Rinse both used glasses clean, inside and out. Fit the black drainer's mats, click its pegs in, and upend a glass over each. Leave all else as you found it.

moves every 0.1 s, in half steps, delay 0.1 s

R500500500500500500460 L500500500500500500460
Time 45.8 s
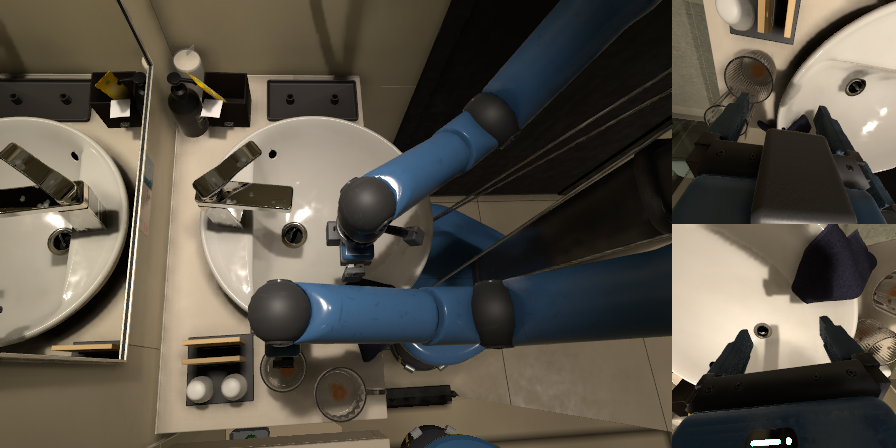C571 R523693303500600500504500400094e582658352 L496693268500600500497500600094e573657270

R499496501499490507460 L505502491497504506460
R494490503498476517460 L514504477495510514460
R492486503495462528460 L529506458491518524460
R489480503494448538460 L544506437487528531460
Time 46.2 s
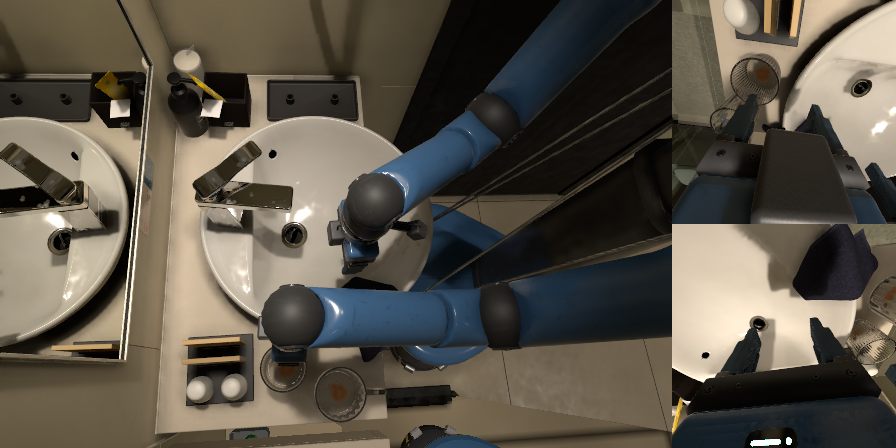C571 R522692303491600498516499401062e583660353 L498694264492600497502503600066e576659270

R489478503495442543473 L556500426485532530464
R487476502497440544500 L563492425484532523500
R487476502495440545500 L554490438485528513500
R487476502497440544500 L539492457489518503500
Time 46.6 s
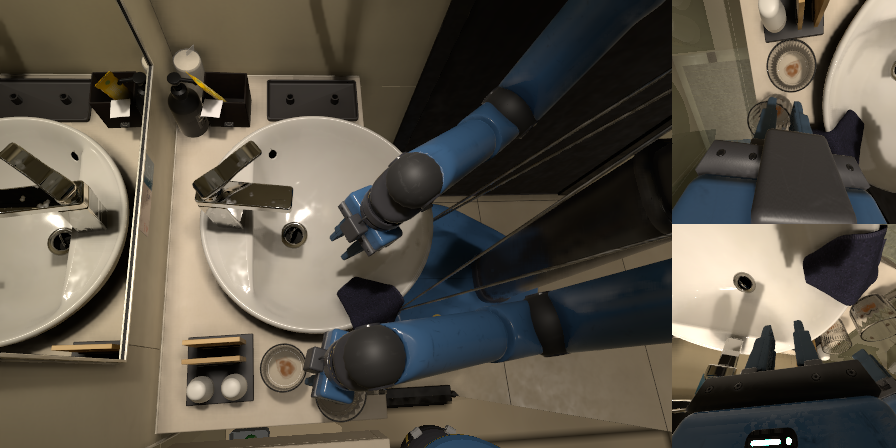C571 R519686304461590481561510421028e596666364 L512693247470595490526518595022e601667268

R486476503498442545500 L521496478493510499500
R486474503500442547500 L507498493
R490474504503444547500
R492472506504446548500
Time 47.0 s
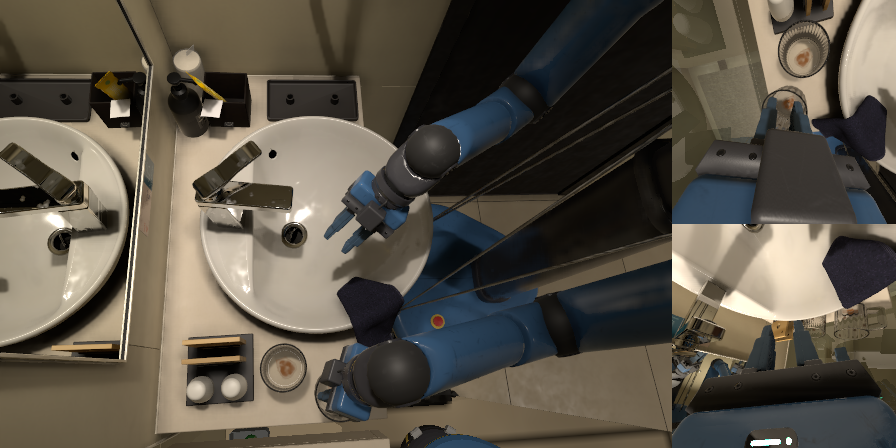C571 R517681304446576462580532449028e604668371 L514692244470595489530520593022e603668268

R490472507505448549500
R488470510504452551500
R489470512504454551500
R488472513505456549500
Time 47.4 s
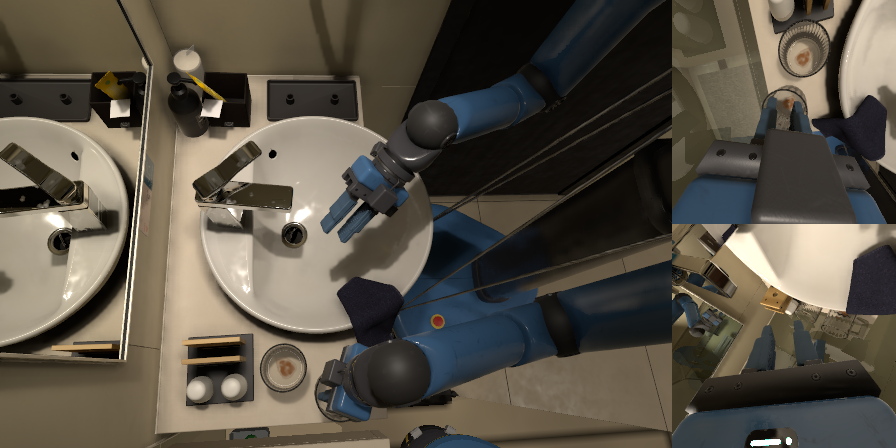C571 R514674306440553440573566485028e615669380 L514692244471595489530520593022e603668268

R489474512505462544500
R493480510504470537500
R497488506502482524500
R499494501502492510500
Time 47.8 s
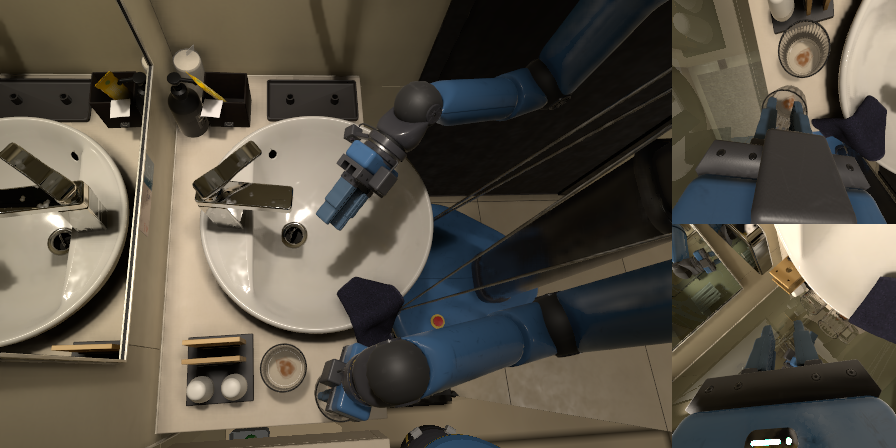C571 R512670309443538428554584501028e617669381 L514692244471595489530520593022e603668268

hold
hold
hold
B501500495
B503500481
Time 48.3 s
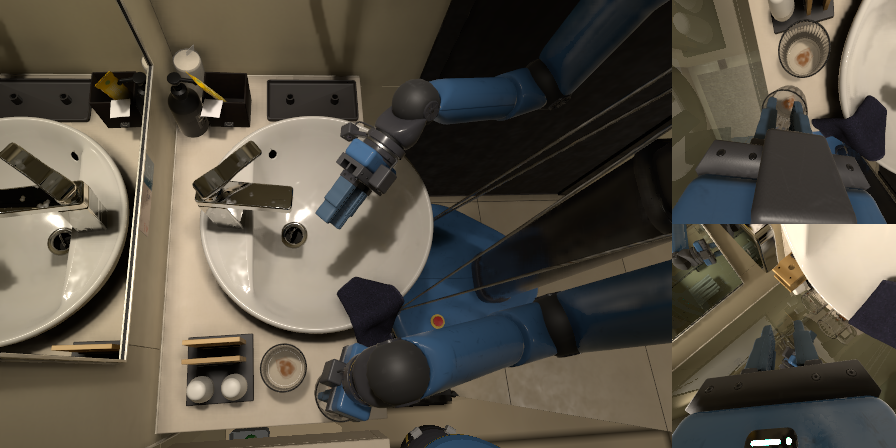C571 R512670309443538427554584502028e617669381 L514692244471595489530520593022e603668268

B505499464
B507499450
B509498441
B510498437
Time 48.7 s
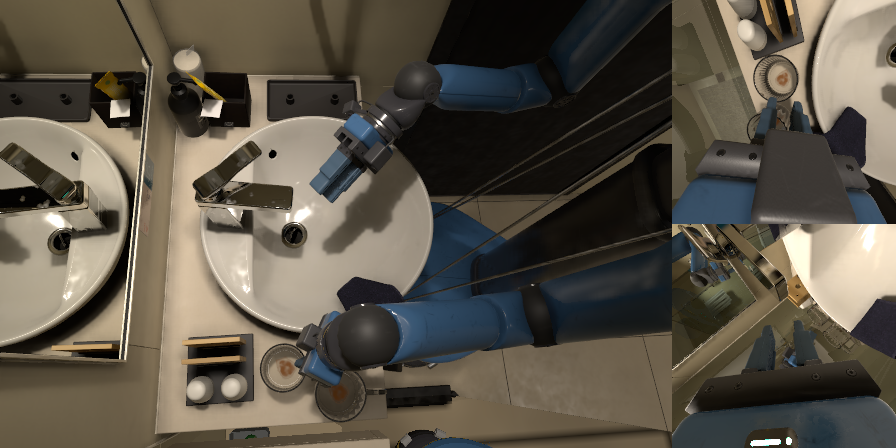C571 R508670327433538437553584495028e622669383 L501692263469595493543520588022e592668274

B509499440
B507499449
B505499462
B503500479
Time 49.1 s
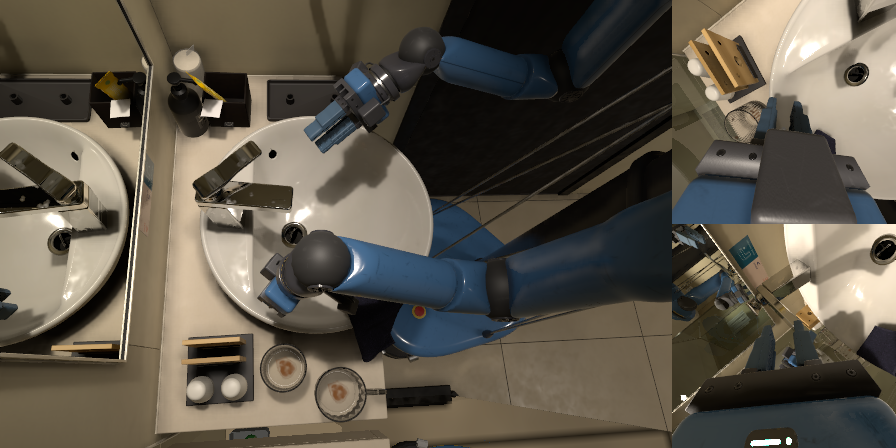C571 R506670348424538448552584486028e628669386 L489692286469595498556520580022e581668282

hold
hold
hold
hold
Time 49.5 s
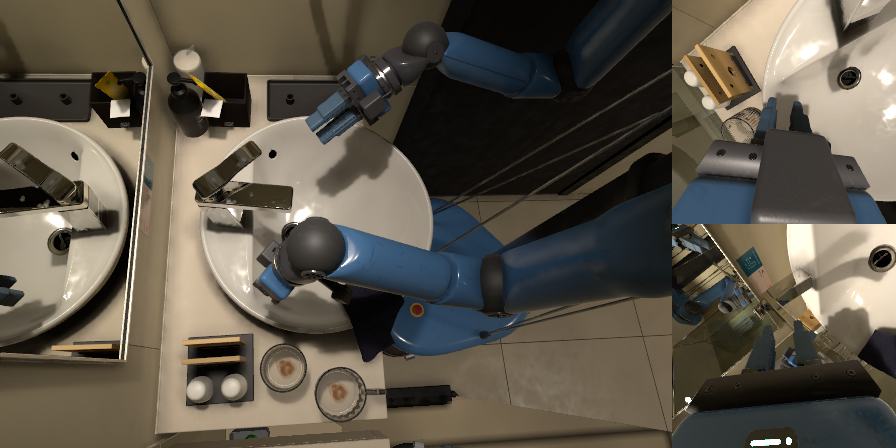C571 R506670349423538449552584486028e628669385 L488692287469595498557520579022e580668283

hold
hold
R483494499506494512500 L509504482497506501500
R463488494512486526500 L518508458492512503500
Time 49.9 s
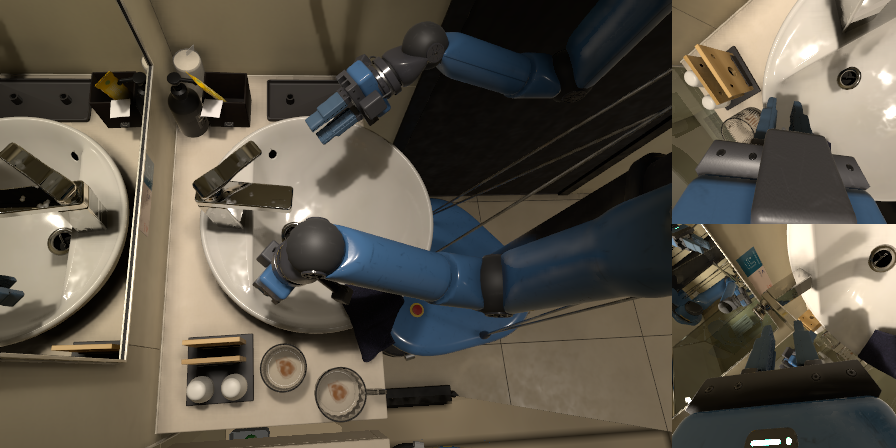C571 R505669349423537448549586488028e627669385 L489693286468595498559521578022e581668283

R445484489519480540500 L529510430488522501500
R437480488521476548500 L539510410487528496500
R445482489520480543500 L546506404488530488500
R461486494515486529500 L547502411489530481500
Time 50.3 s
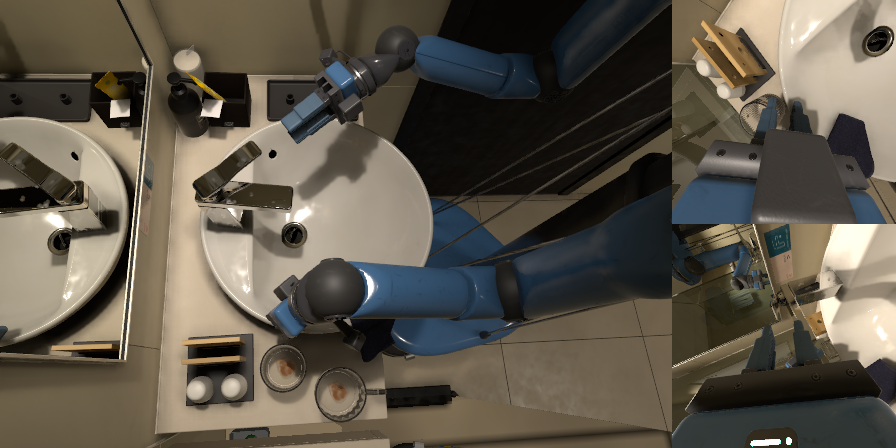C571 R493666347423520440520598507028e616669385 L497695268471596496573525563022e587669281

R481492498508492515500 L537498431491522482500
L524496454495514487500
R502500501 L512498479497508492500
hold
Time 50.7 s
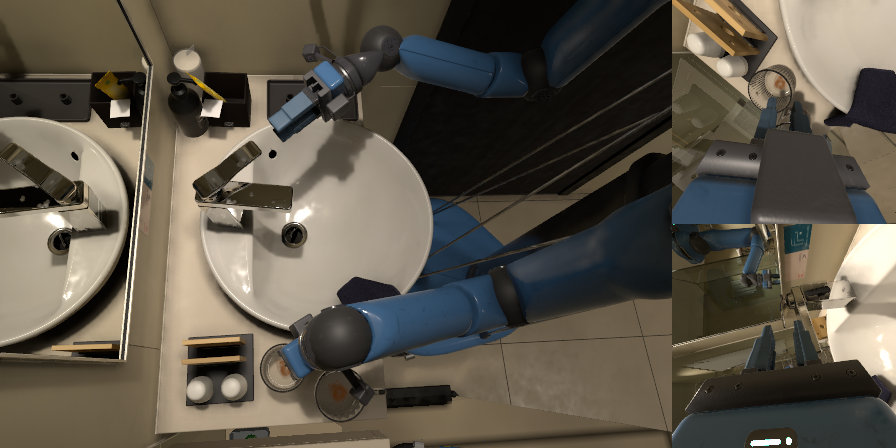C571 R490665346424517438514598511028e613668385 L502694257480598495583520553022e586668279

R500500500 L500498500
hold
hold
L500500500
hold
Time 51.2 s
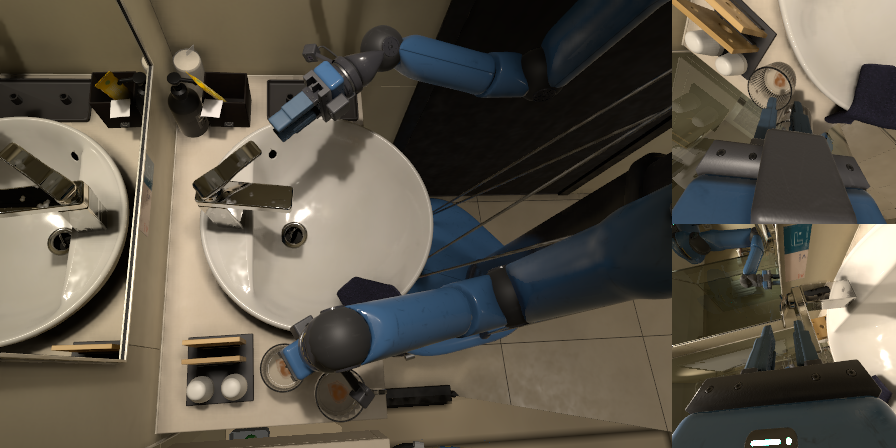C571 R490665346424518438514598511028e613668385 L503694257480598495583520552022e585668279

hold
hold
R503500499
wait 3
R485502489 L500514500502500492500
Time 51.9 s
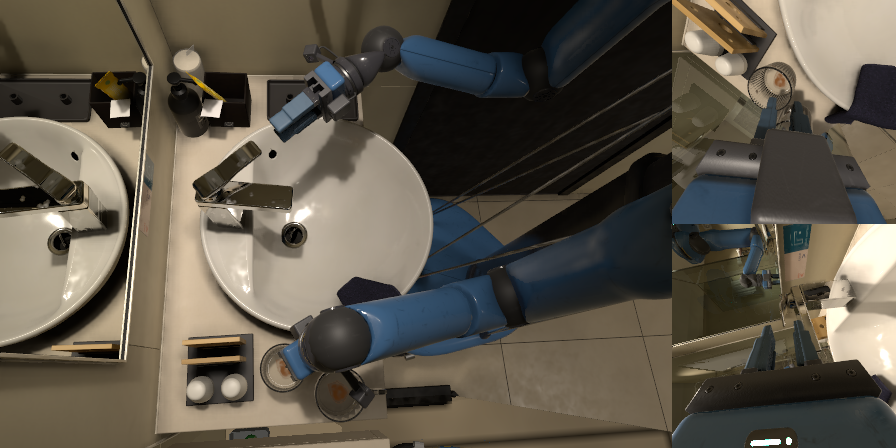C571 R490665346424518438514598511028e614668385 L503694257480598495583520552022e585668279

R474504476 L503532499504500482500
R467506471 L501548498506500478500
R465508472 L501556498507500477500
R466506473 L502554501504500482500
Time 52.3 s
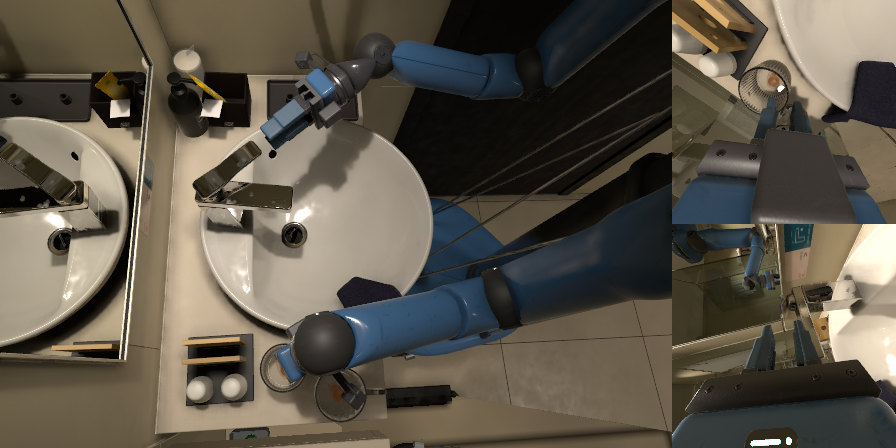C571 R486666342424517438514598511028e609668384 L503701257491600497585509553022e582668278

R473504478 L502550501502500492500
R486502487 L502540501501500498500
L503532499501500498500
L503518499
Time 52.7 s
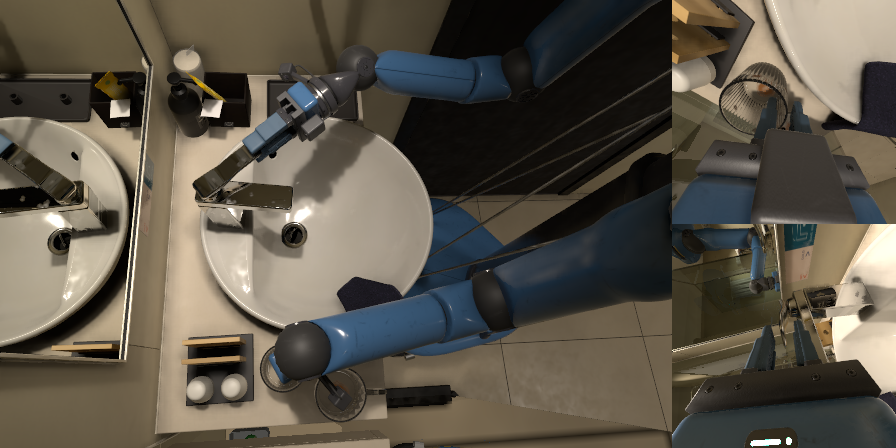C571 R480667337424518438514598511028e603666383 L503713257500600500585500553022e579668277

hold
hold
hold
L500498500500500500478
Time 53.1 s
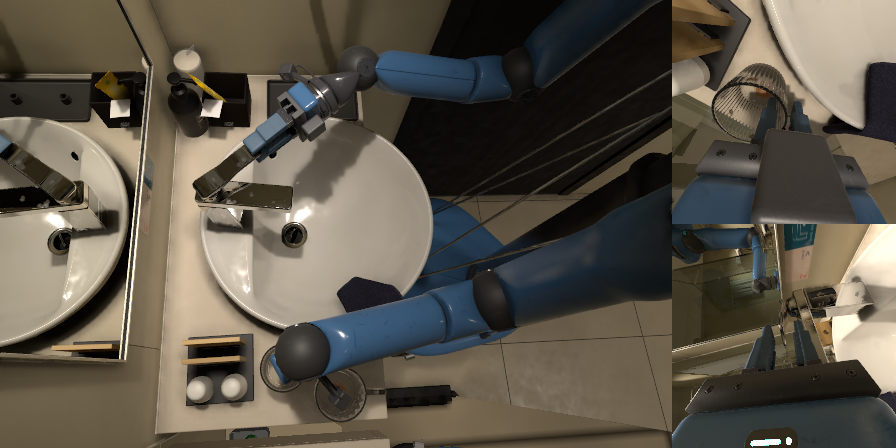C571 R480667337424518438514598511028e603666383 L503714257500600500585500553022e580668277

hold
hold
hold
hold
hold
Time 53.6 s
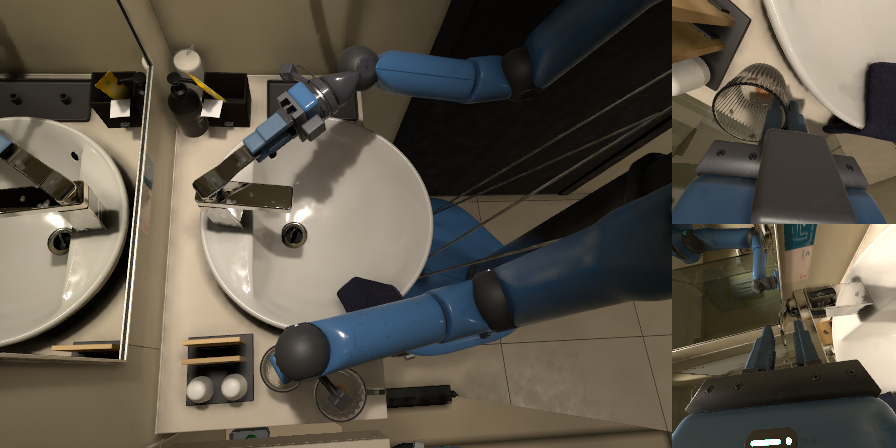C571 R480667337424518438514598511028e603666383 L503714257500600500585500553008e579668277

hold
hold
L502488501501500503500
L504466502499500506500
L503438504498502514500
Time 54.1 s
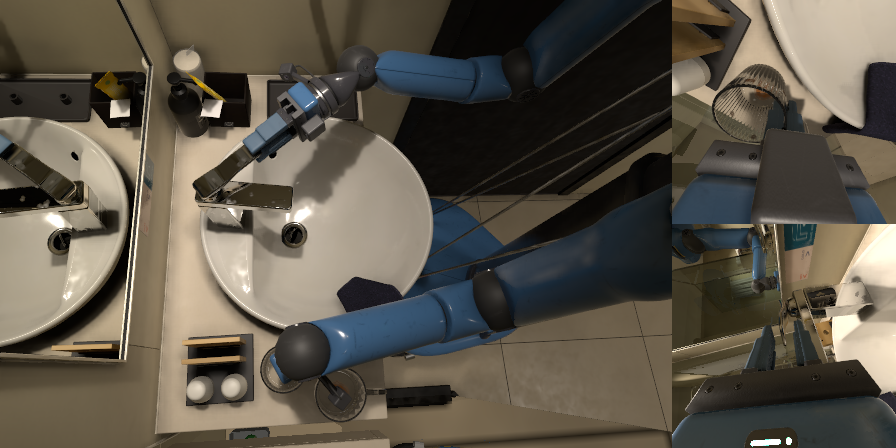C571 R480667337424518438514598511028e603666383 L504712257499600500585501553007e580668278

L506414507496508522500
L507410517499524530500
L509422533502546537500
L509446551506564538500
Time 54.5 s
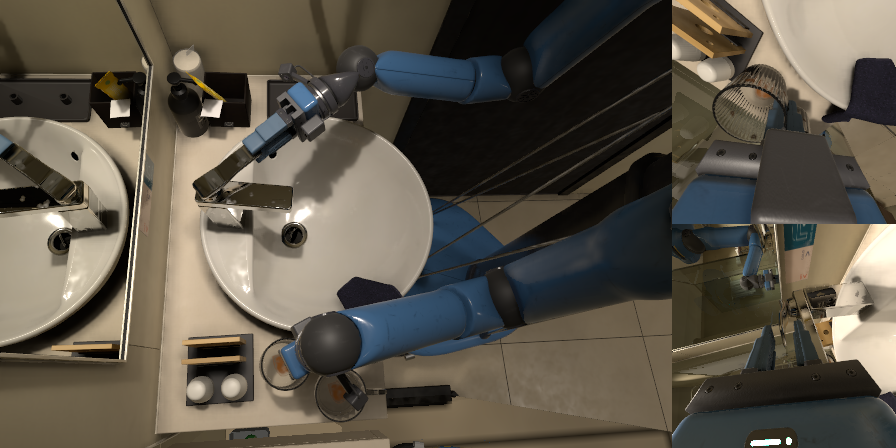C571 R480667337424518438514598511028e603666383 L505695260480598501590518541007e589669280

L508472568509574533500
L505502587510578525500
L504532604514578513500
L501552609513574506500
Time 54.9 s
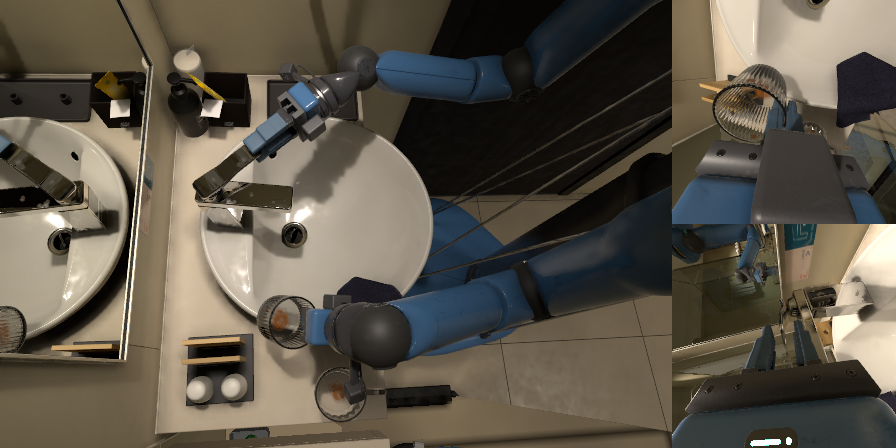C571 R480667337424517438514598511028e603666383 L506690274465591520593537496007e597669282

L495560604509566504500
L488560596508558506500
L484558590508554506500
L482556584507550508500
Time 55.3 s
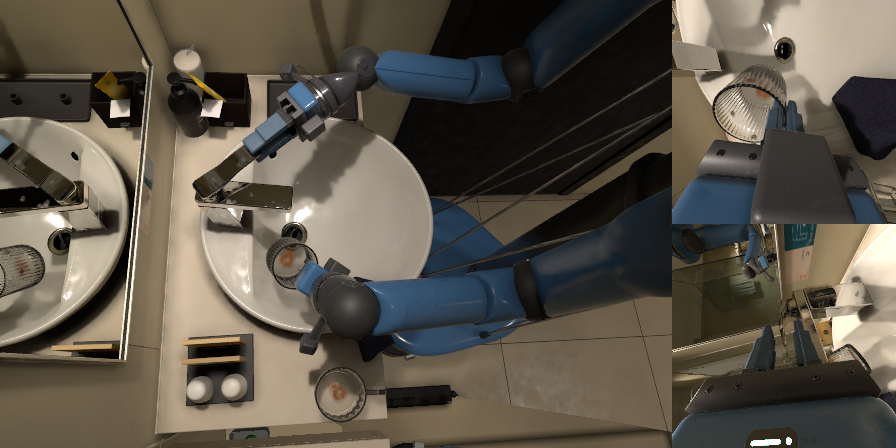C571 R480667337424518438514598511028e603666383 L504704299479587544576543450007e593669281

L480556579507544508500
R498490499 L480546566506536507500
R496474498 L483534550504528506500
R495460496 L490520531503516504500
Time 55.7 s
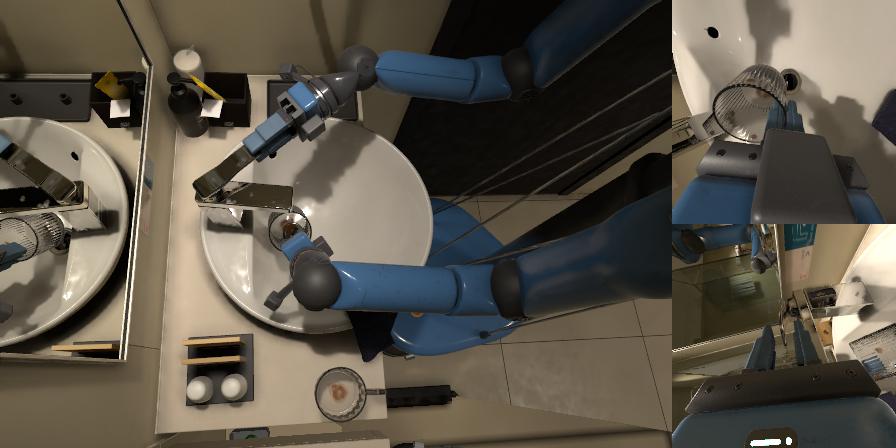C571 R479666337424518438514598511028e603666383 L500715315490585552554549431007e585668282

R494454493 L497508512502506501500
R494450493
R496456494 L503498499
R497468496 L503498499502500501500
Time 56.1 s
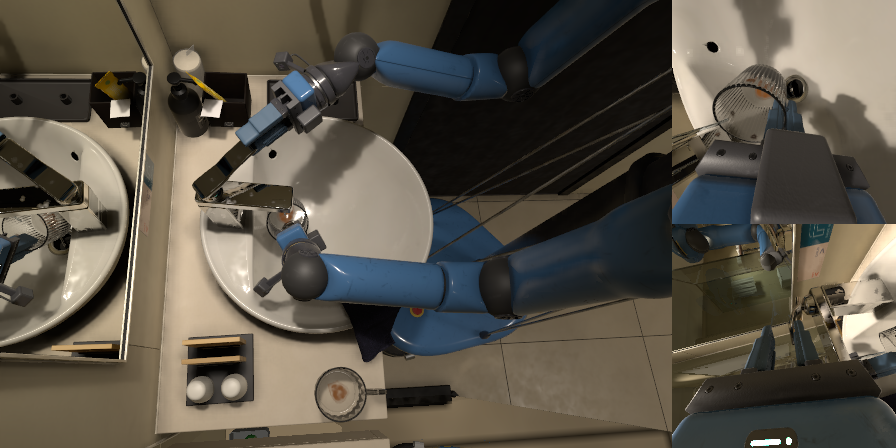C571 R478656336424518438514598511029e599665382 L499717317492584553550550429007e584668282

R501486498
hold
hold
hold
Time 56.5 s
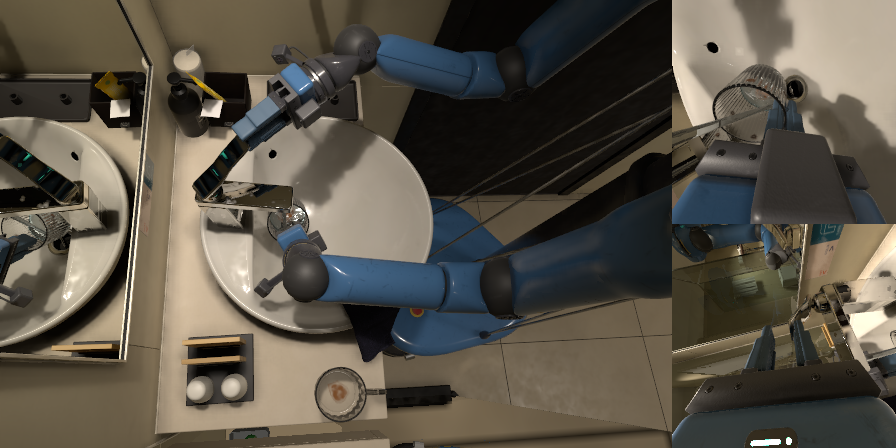C571 R477654336424518438514598511028e599665382 L499717317492584554550550429007e584668282

hold
hold
hold
hold
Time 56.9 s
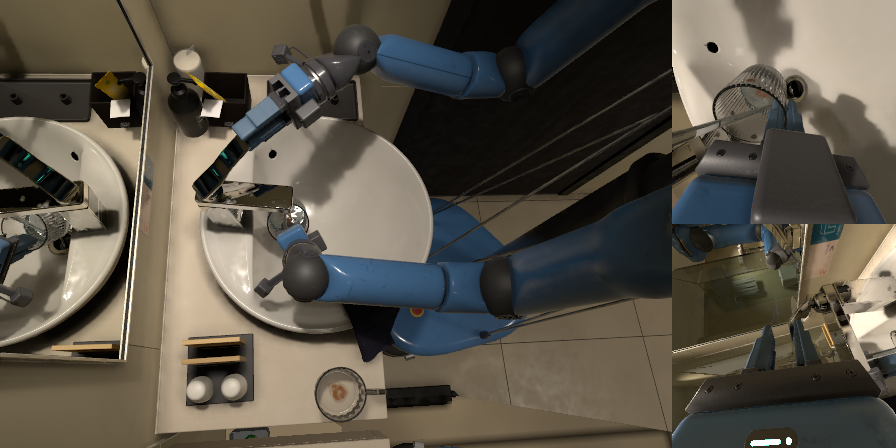C571 R477654336424518438514598511028e599665382 L499717317492584554550550429007e584668282

hold
hold
hold
L504494502509496504500
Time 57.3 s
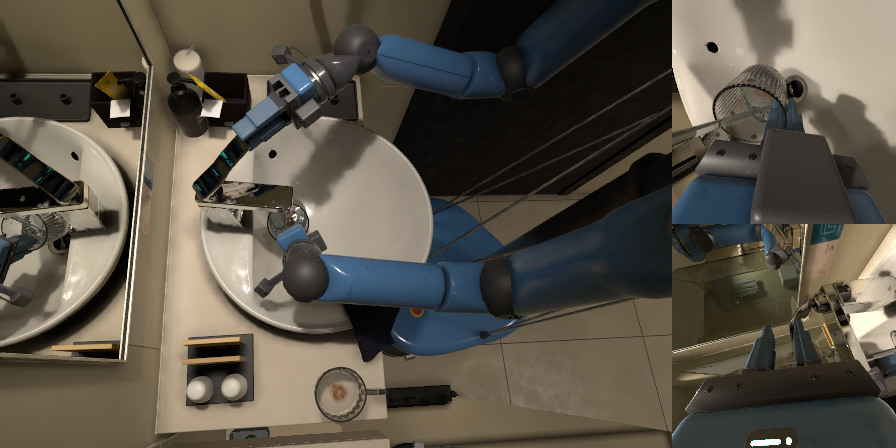C571 R478654336424518438514598511028e599665382 L499717317492584554550550429007e584668282

L509486504521492508500
L513478506531488510500
L516474508536484513500
L517476506538484514500
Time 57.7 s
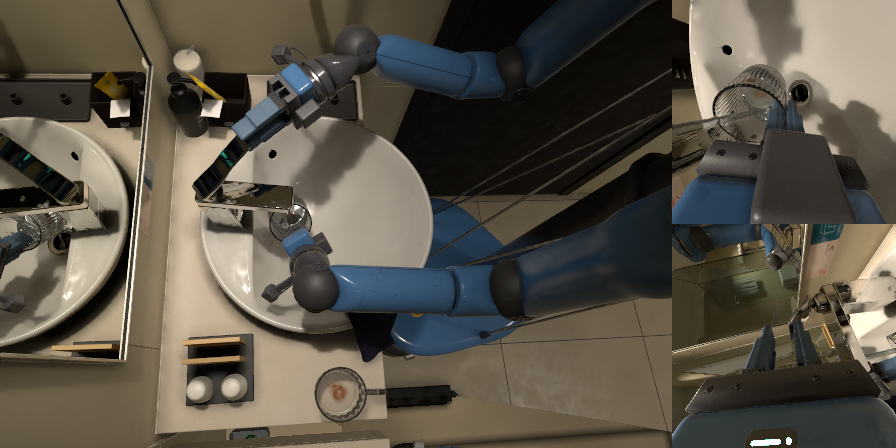C571 R477654336424518438514598511028e599665382 L501714318483573566551564443007e593669282

L515478505534486512500
L510484502523490507500
L504492502510494502500
hold
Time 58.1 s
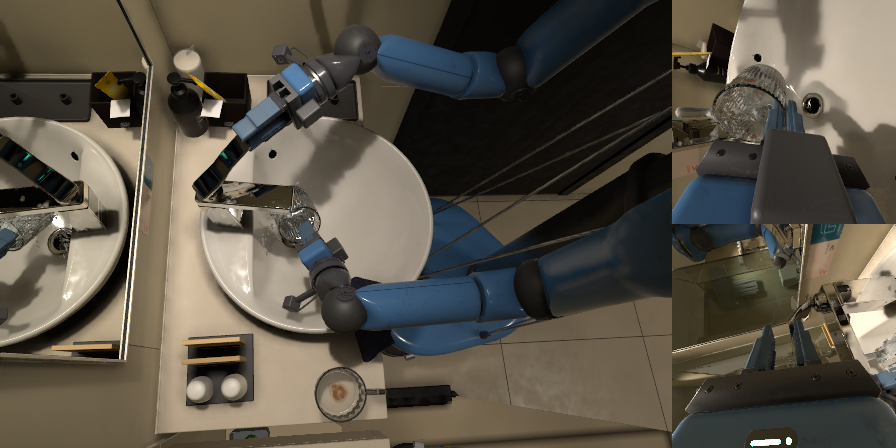C571 R478654336424518438514598511028e599665382 L504711319472557577551577462007e599669282

L500498500
L501498498502502501500
hold
hold
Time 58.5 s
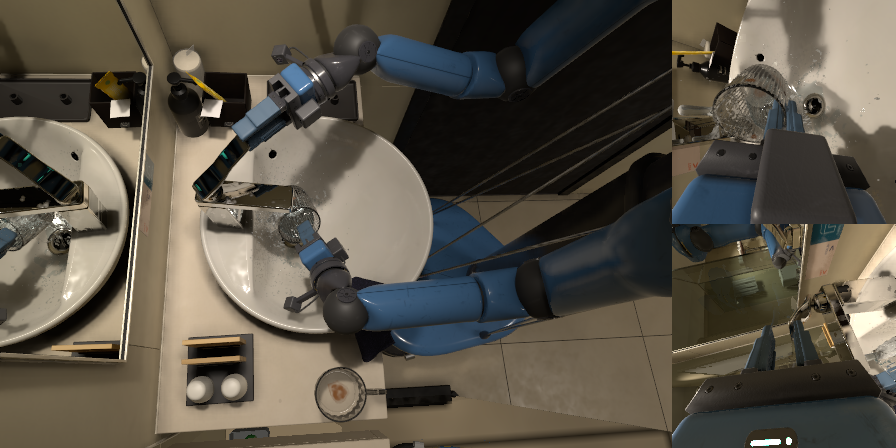C571 R477654336424518438514598511028e599665382 L504711319472556578551577463007e599669282

hold
hold
L503496504503494493500
L506496505508488484500
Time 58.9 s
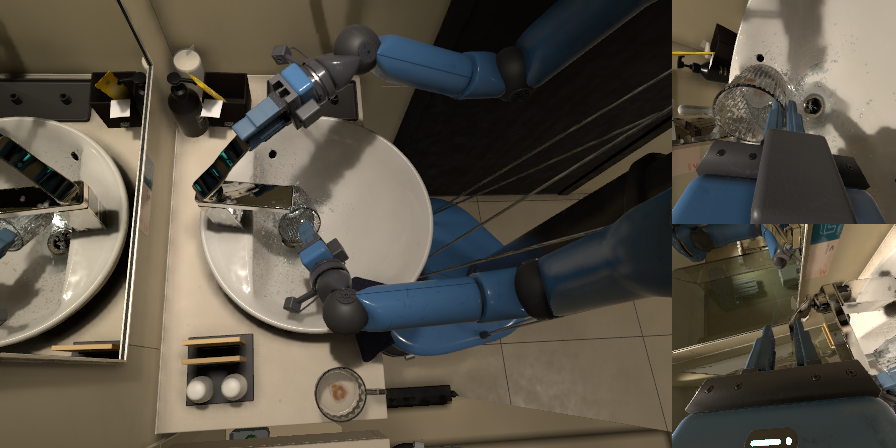C571 R478654336424518438514598511028e599665382 L504711319472556578552577463007e600669282

L509494504509486480500
L509494504510484478500
L506494505510484478500
L506492505510484478500
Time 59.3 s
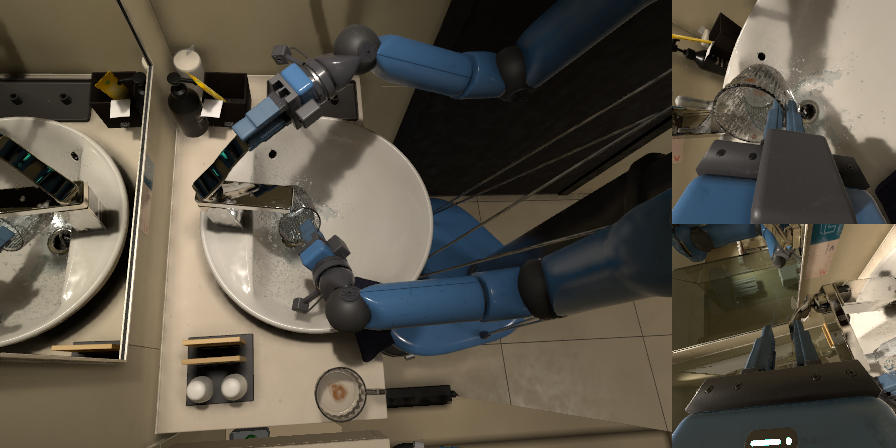C571 R478654336424518438514598511028e599665382 L505710320472556578568569475007e601669282

L505492504510484478500
L505492504510486478500
L505492504511486477500
L505492504509484477500
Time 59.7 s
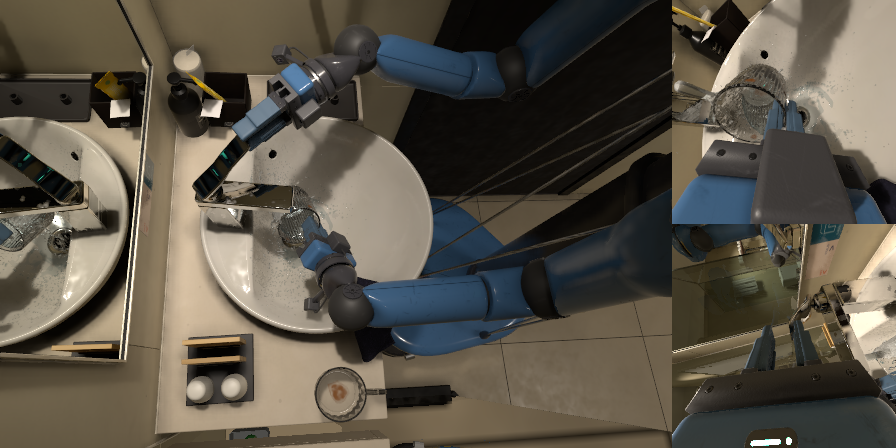C571 R478654336424518438514598511028e599665382 L506709321472555579581557488007e602669282

L505490504509484477500
L505490504510484478500
L504490506510484478500
L502490505510486478500
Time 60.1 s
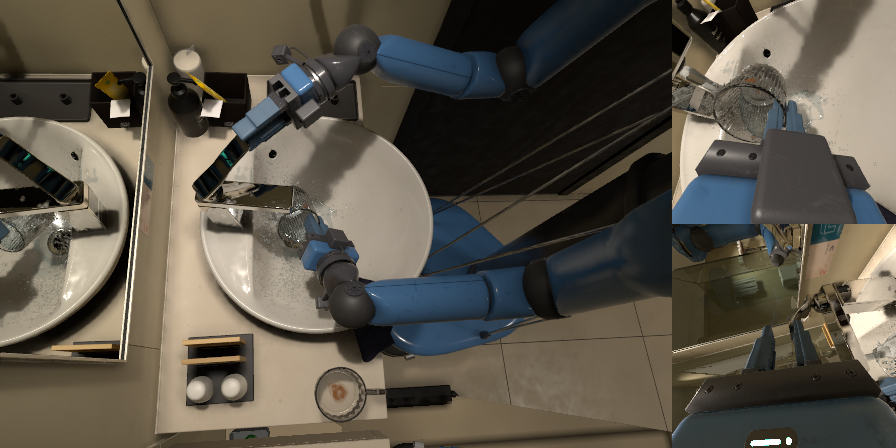C571 R478654336424518438514598511028e599665382 L507707322472555579591542502007e603669282

L502490505510486478500
L502490505509484477500
L502490505509484477500
L500490504509484477500
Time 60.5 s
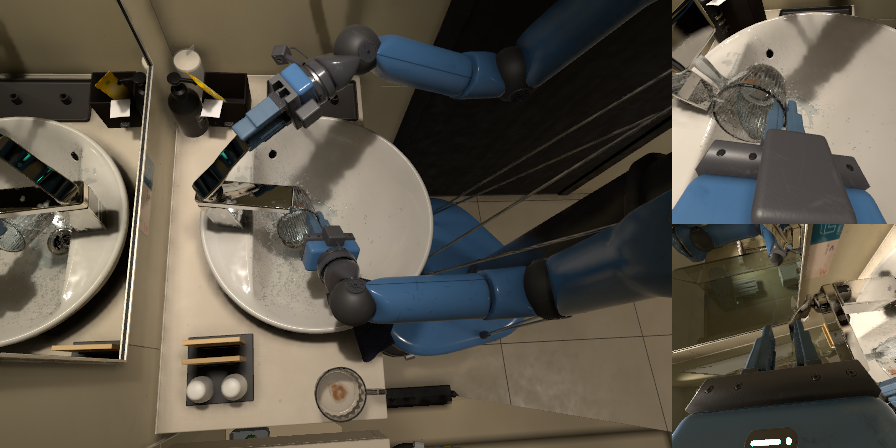C571 R477654336424518438514598511028e599665382 L507706324473555579596524516007e603669282

L500490504510486478500
L500488504510486478500
L498490504509484477500
L498490504508486479500
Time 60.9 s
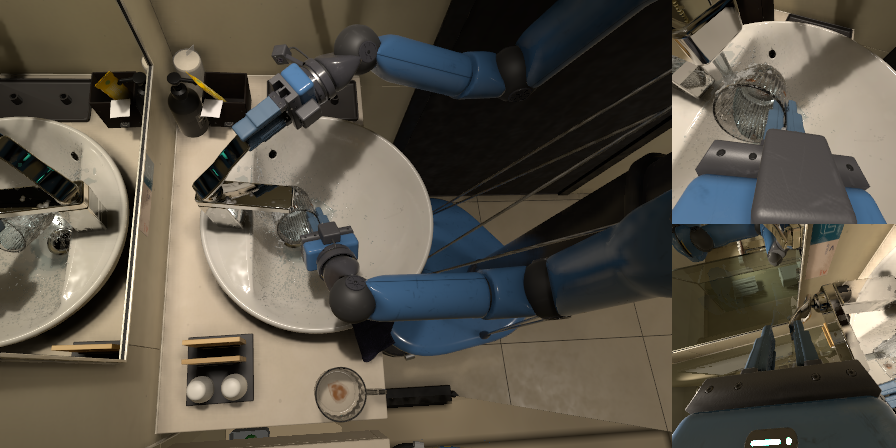C571 R478654336424518438514598511028e599665382 L507704325474554580596505528007e602669282

L498490504509486480500
L496490503509486480500
L496490503509488480500
L496490503509488480500
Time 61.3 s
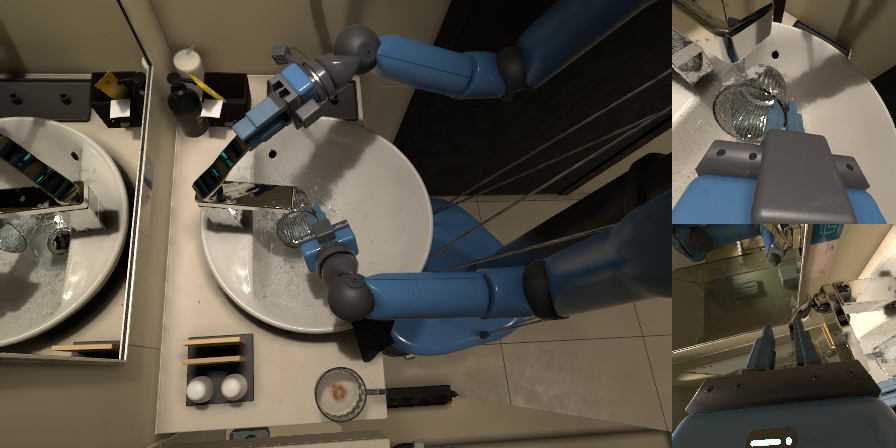C571 R478654336424518438514598511028e599665382 L506702325474554580592487538007e601669282

L495490502509488480500
L495490502509488480500
L495490502510488478500
L495492502510488478500
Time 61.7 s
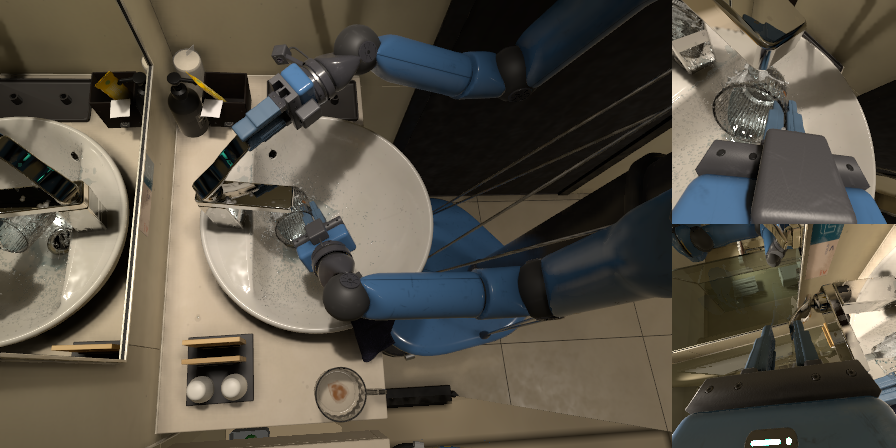C571 R477654336424518438514598511028e599665382 L505701326476552582584469545007e599669282

L495492502509488480500
L495492502508488479500
L493492501508488479500
L493492501509488480500
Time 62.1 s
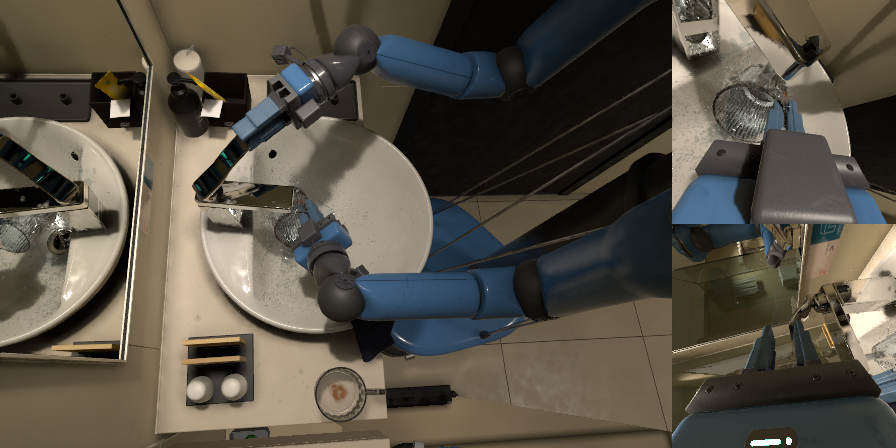C571 R478654336424518438514598511028e599665382 L504699326477551583573453550007e597669282

L493492501510488478500
L493490501509488477500
L491492500508488479500
L492492498508488479500
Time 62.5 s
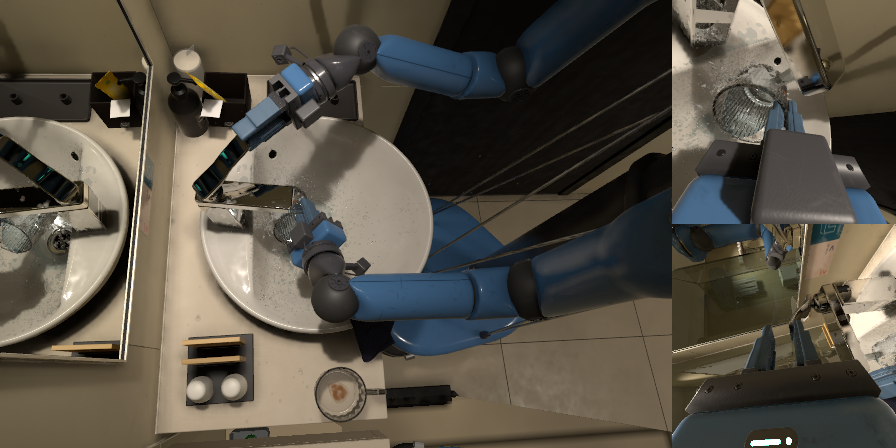C571 R477654336424518438514598511028e599665382 L502698327478550584558438552007e595669282

L492492498509488477500
L491494500509488477500
L491494500508488479500
L491492500508488479500
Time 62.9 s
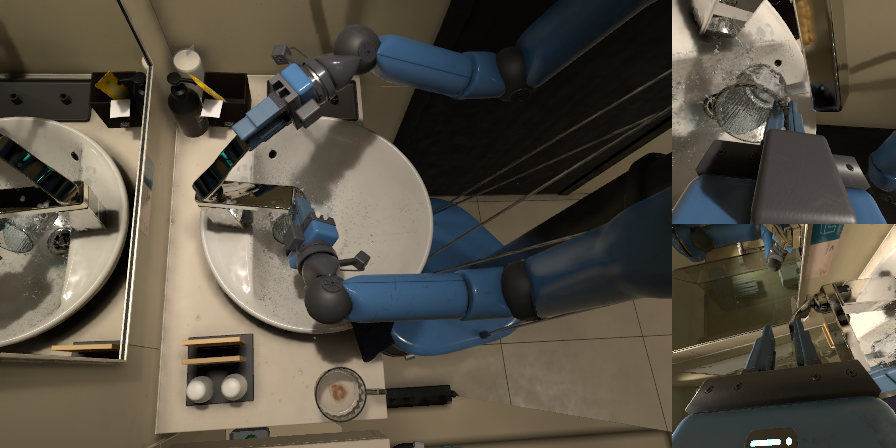C571 R478654336424518438514598511028e599665382 L500697327479548585541426553007e592669281

L492494498509490477500
L492496498509490477500
L490496498507488477500
L490494498505486476500
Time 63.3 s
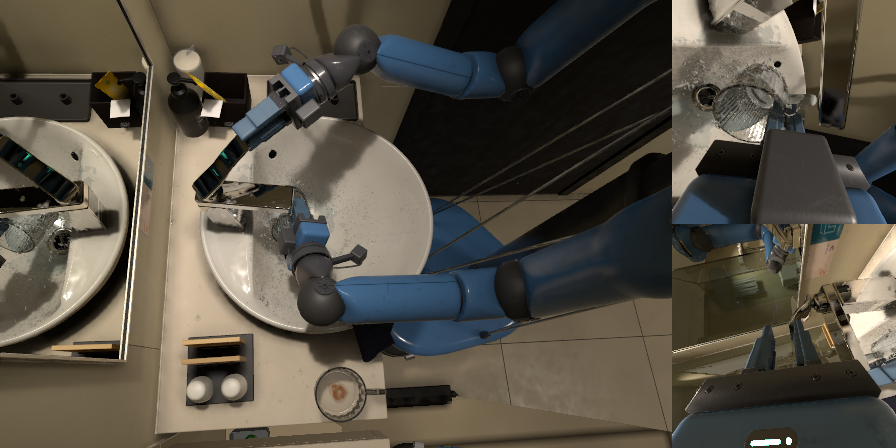C571 R478654336424518438514598511028e599665382 L498696327480547586523417551007e589669281

L490494498505486476500
L491496500506488474500
L492498498504488473500
L490496498503486475500
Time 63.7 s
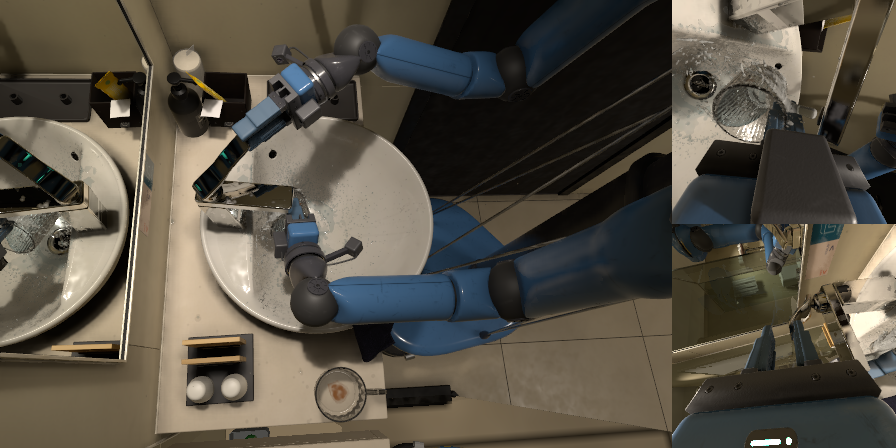C571 R478654336424518438514598511028e599665382 L495696326481548586500413549007e586669281

L490496498505486476500
L490498498506486474500
L490498498504486473500
L490498498503486475500
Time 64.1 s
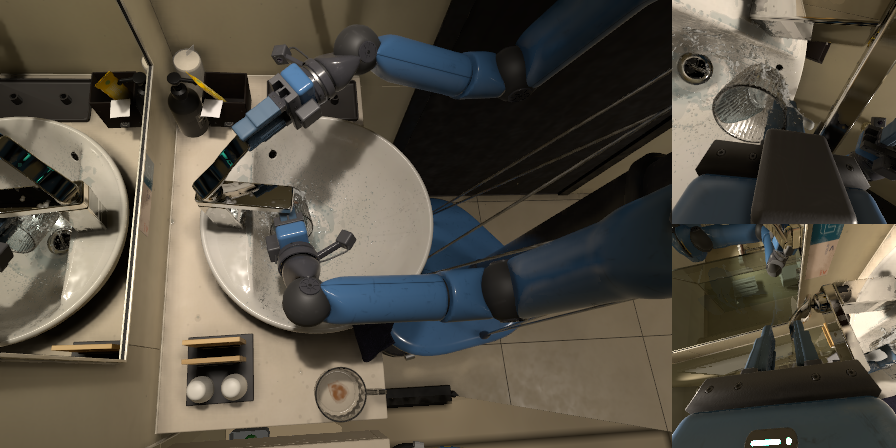C571 R478654336424518438514598511028e599665382 L493696326482549585478414545007e583668281

L491498496505486476500
L491500496505486476500
L491500496504486473500
L491502496504486473500
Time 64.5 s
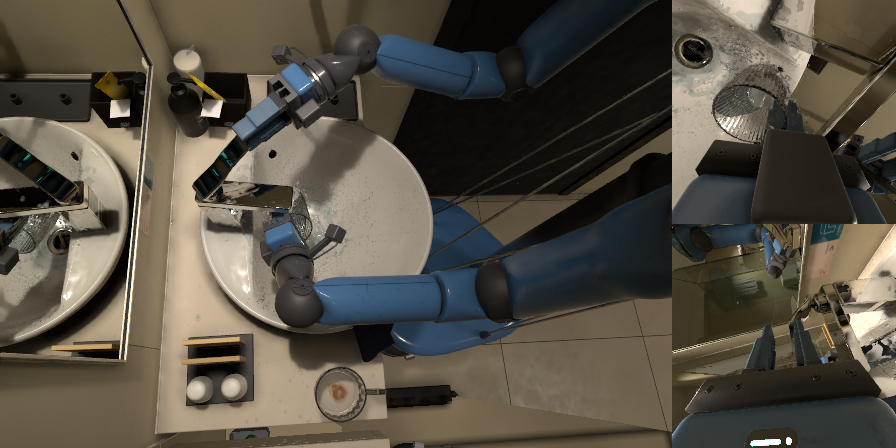C571 R478654336424518438514598511028e599665382 L491696325482550585457419539007e581668281

L491502496503486475500
L494502495502488477500
L497500496502492486500
hold
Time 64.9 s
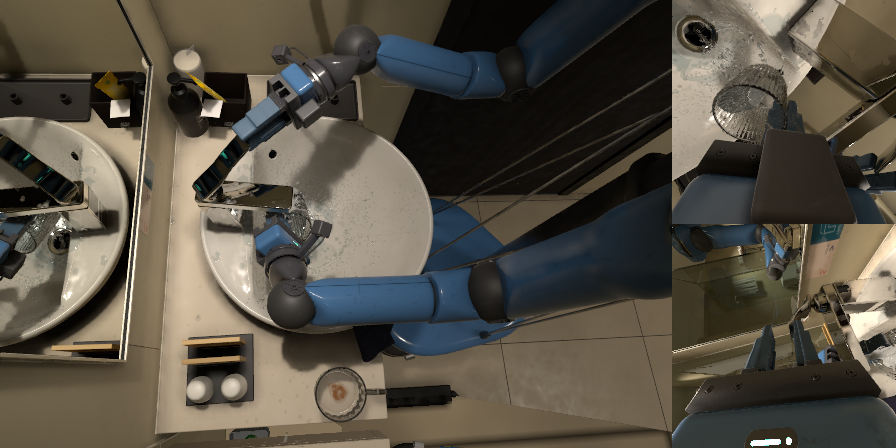C571 R477654336424518438514598511028e599665382 L489697324484552584439428533007e578667280

hold
hold
hold
hold
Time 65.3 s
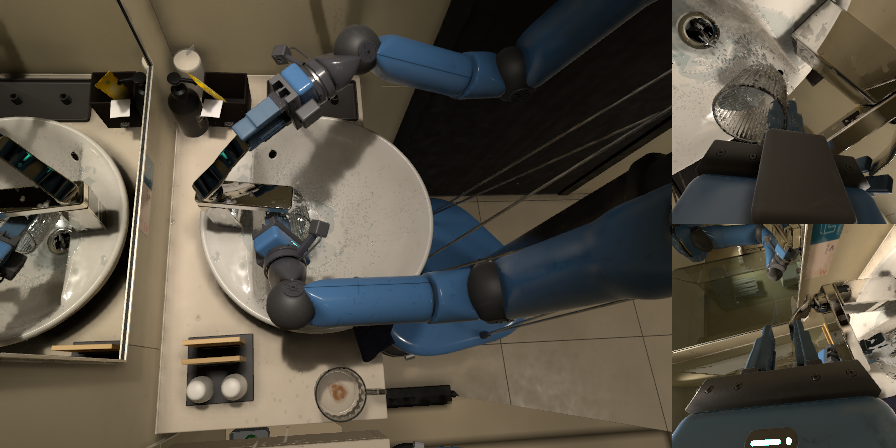C571 R478654336424518438514598511028e599665382 L489697324483552584438428532007e579667280

L500496500
hold
hold
L503498499501500498500
